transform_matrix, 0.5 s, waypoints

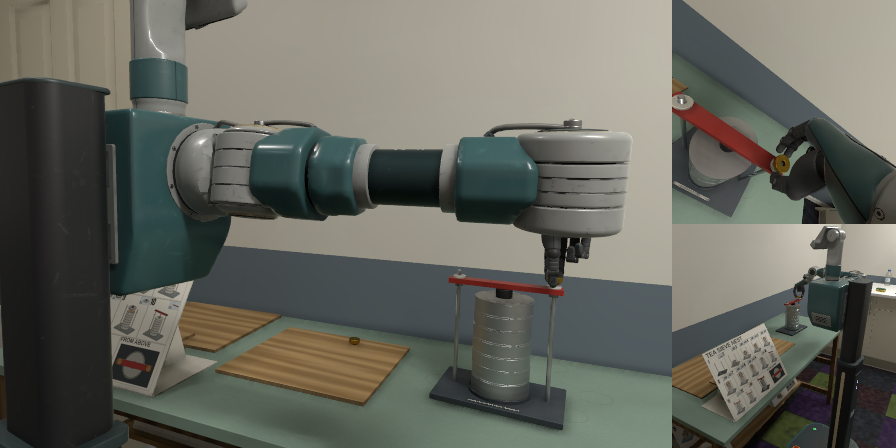R 540 -447 248, 1 0 -100, 100 9 1, 29, tips 16 24 124, 24 68 126, 7 68 125, -10 40 66, -21 39 59. Base. Camera -368 -553 416, 84 53 -10, 53 -85 2
matrix: -0.087 0.996 0.008 0.540 0.996 0.087 0.002 -0.447 0.001 0.008 -1.000 0.248; gripper: 0.029; thumb: 0.016 0.024 0.124; index: 0.024 0.068 0.126; middle: 0.007 0.068 0.125; ring: -0.010 0.040 0.066; little: -0.021 0.039 0.059
base: 0.000 0.000 0.000

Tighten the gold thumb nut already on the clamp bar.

matrix: -0.861 0.509 0.020 0.539 0.509 0.861 0.005 -0.448 -0.014 0.015 -1.000 0.247; gripper: 0.018; thumb: 0.015 0.029 0.123; index: 0.023 0.061 0.125; middle: 0.007 0.062 0.125
base: 0.000 0.001 0.001
